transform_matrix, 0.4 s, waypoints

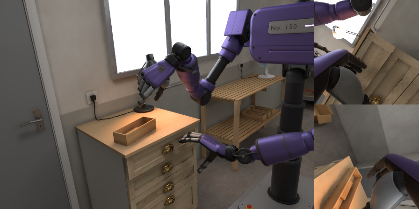R 757 -524 340, 11 -53 -84, 98 17 1, 88, tips 26 4 218, 27 160 219, 11 76 130, -17 70 116, -37 68 104. L 581 -356 -28, 31 -71 -63, 14 70 -70, 168, tips 26 19 216, 38 -184 218, 7 -183 219, -22 -184 213, -49 -181 180. Camera 1554 449 710, -63 -71 -30, -73 68 -7
right matrix: -0.140 0.985 0.105 0.757 0.832 0.174 -0.527 -0.524 -0.537 0.014 -0.844 0.340; gripper: 0.088; thumb: 0.026 0.004 0.218; index: 0.027 0.160 0.219; middle: 0.011 0.076 0.130; ring: -0.017 0.070 0.116; little: -0.037 0.068 0.104
left matrix: -0.938 0.144 0.315 0.581 -0.130 0.696 -0.706 -0.356 -0.321 -0.703 -0.634 -0.028; gripper: 0.168; thumb: 0.026 0.019 0.216; index: 0.038 -0.184 0.218; middle: 0.007 -0.183 0.219; ring: -0.022 -0.184 0.213; little: -0.049 -0.181 0.180

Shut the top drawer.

right matrix: -0.140 0.985 0.105 0.757 0.832 0.174 -0.526 -0.524 -0.536 0.013 -0.844 0.340; middle: 0.011 0.076 0.129
left matrix: -0.938 0.137 0.319 0.581 -0.134 0.706 -0.695 -0.382 -0.320 -0.695 -0.644 -0.028; thumb: 0.026 0.018 0.216; index: 0.037 -0.183 0.218
